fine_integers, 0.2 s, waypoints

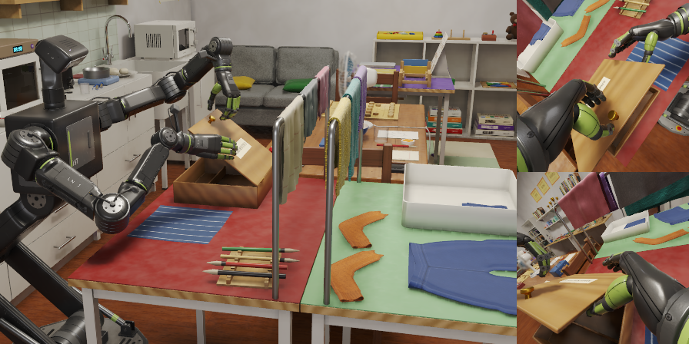R 491 170 984, 3 91 -42, 100 1 9, 94, tips 15 -7 124, 21 102 125, 4 102 125, -12 103 122, -28 101 104. L 447 321 1062, -42 0 -91, -82 43 38, 50, tips 15 -14 124, 21 -79 126, 4 -80 126, -12 -80 122, -28 -81 109. Base. Camera 1073 -1753 1527, -22 93 -30, 97 22 -1
49116,17006,98356,-14949,-15888,-10422,9440,1523,-746,12423,2100,10161,12493,399,10226,12518,-1240,10276,12170,-2785,10068,10431,44656,32108,106229,14766,-23290,-3322,4999,1474,-1446,12404,2117,-7923,12559,375,-7967,12552,-1218,-7978,12167,-2789,-8145,10945,0,0,0

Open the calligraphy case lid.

49100,17057,98409,-14955,-15886,-10414,9346,1620,-606,12464,2103,10167,12490,397,10295,12523,-1243,10264,12171,-2809,10189,10405,44498,32162,108039,15223,-24008,-2680,5027,1483,-1455,12406,2120,-7917,12562,380,-7996,12547,-1214,-7983,12163,-2754,-8126,10895,3,7,-2
